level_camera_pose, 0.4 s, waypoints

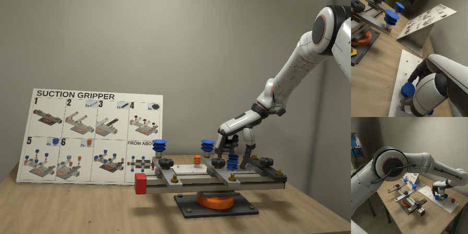R 217 319 1036, 0 100 -1, -100 0 4, 32, tips 21 30 176, 21 104 178, 9 62 105, -14 57 94, -31 55 84. Base. Camera 363, 1 16 99, 100 -6 0
R554580509500600499400500504032t500500500i500500500m500500500r500500500l500500500 B500500500

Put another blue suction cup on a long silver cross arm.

R554580509500600499400500504003t500510499i500489499m500500499r500500499
